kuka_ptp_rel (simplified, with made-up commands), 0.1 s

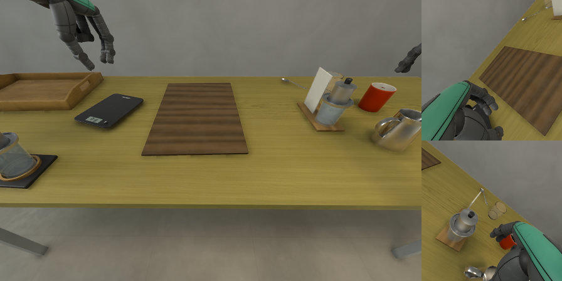R joints 121 72 -75 74 84 -79 4, 621 -497 377, 0 0 -100, 100 -4 0, 92, tips 15 -7 124, 24 100 125, 6 100 125, -10 40 66, -21 39 59. L joints 125 58 -74 96 90 -83 20, 599 235 420, 1 -1 -100, -94 34 -1, 27, tips 15 -25 125, 23 -68 126, 6 -67 126, -10 -40 66, -22 -39 59. Torso joints 101. Base. Head 0 24. Camera 238 0 529, 73 0 -69, 0 -100 0

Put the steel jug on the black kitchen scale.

R: PTP_REL {A1 -0.54, A2 -0.47, A3 0.47, A4 -4.05, A5 -0.61, A6 0.81, A7 -2.01}
L: PTP_REL {A1 0.02, A2 0.02, A3 0.01, A4 0.06, A5 0.00, A6 -0.02, A7 0.03}
L: GRIP(27.5)
